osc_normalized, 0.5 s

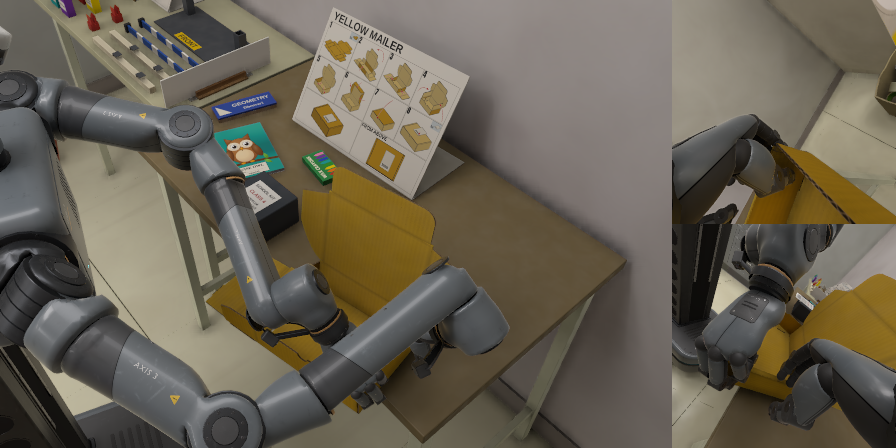R 571 -342 925, 1 0 -100, -19 98 0, 32, tips 17 22 123, 26 70 125, 6 71 125, -15 71 121. L 495 -348 868, 37 4 -93, -11 99 -1, 5, tips 17 -36 123, 25 -60 124, 6 -54 124, -13 -42 57. Base. Camera 231 -826 1833, 28 64 -72, 92 -40 0

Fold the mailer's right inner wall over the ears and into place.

[0.002, -0.002, 0.004, -0.001, 0.001, -0.054, 0.34, 0.000, 0.000, 0.000, 0.000, 0.000, 0.000, 0.000, 0.000, 0.000, 0.000, 0.000, 0.000, 0.014, -0.028, 0.001, 0.004, 0.001, -0.211, 1.00, 0.000, 0.000, 0.000, 0.000, 0.000, 0.000, 0.000, 0.000, 0.000, 0.000, 0.000, 0.000, 0.000, 0.000, 0.000]
